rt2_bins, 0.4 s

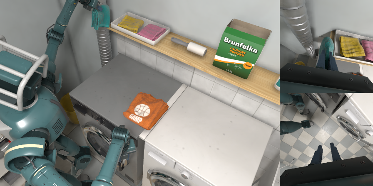R 402 -191 1015, 0 -1 -100, 99 10 0, 26. L 379 640 1343, 52 48 -71, 68 -73 0, 10. Base. Camera 386 -654 1998, 13 65 -75, 98 -18 1

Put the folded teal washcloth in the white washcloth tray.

0 128 128 128 128 128 128 194 117 135 128 128 128 132 239 128 128 123
